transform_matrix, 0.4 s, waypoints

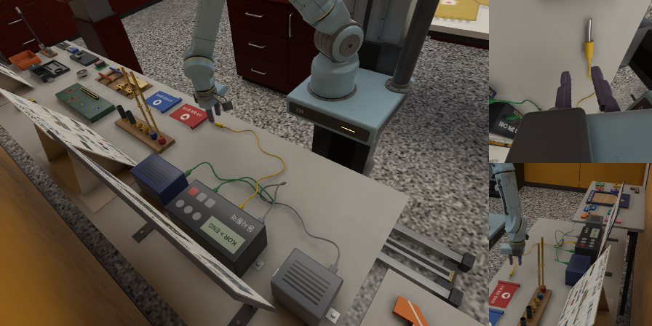R 417 -241 829, 0 0 -100, -98 -19 0, 29. Base. Camera 868 370 1402, -46 -50 -74, -65 76 -11
matrix: 0.190 -0.982 0.000 0.417 -0.982 -0.190 0.004 -0.241 -0.004 0.000 -1.000 0.829; gripper: 0.029
base: 0.000 0.000 0.000

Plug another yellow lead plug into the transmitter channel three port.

matrix: 0.113 -0.994 0.000 0.399 -0.994 -0.113 0.004 -0.251 -0.004 0.000 -1.000 0.811
